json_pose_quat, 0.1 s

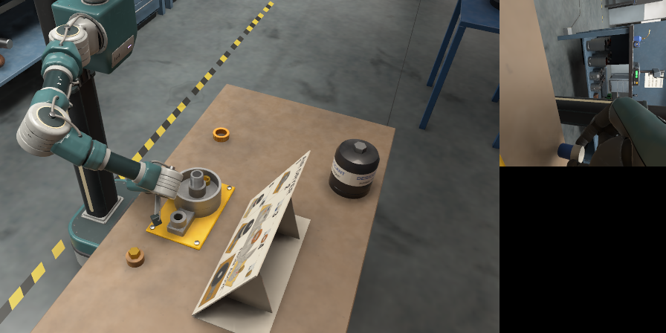R 321 -276 38, -13 67 -73, -98 -18 0, 8, tips 16 29 124, 16 60 126, 7 45 63, -10 43 56, -22 41 51. Base. Camera 875 -1130 1053, -20 71 -68, 95 32 6
{"arm": {"position": [0.321, -0.276, 0.038], "rotation": [0.233, -0.715, 0.595, 0.283], "gripper": 0.008, "thumb": [0.016, 0.029, 0.124], "index": [0.016, 0.060, 0.126], "middle": [0.007, 0.045, 0.063], "ring": [-0.010, 0.043, 0.056], "little": [-0.022, 0.041, 0.051]}, "base": [0.000, 0.000, 0.000]}

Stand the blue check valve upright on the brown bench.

{"arm": {"position": [0.320, -0.275, 0.036], "rotation": [0.235, -0.720, 0.595, 0.269], "gripper": 0.000, "thumb": [0.018, 0.043, 0.120], "index": [0.018, 0.046, 0.121], "ring": [-0.010, 0.044, 0.055], "little": [-0.021, 0.041, 0.051]}}
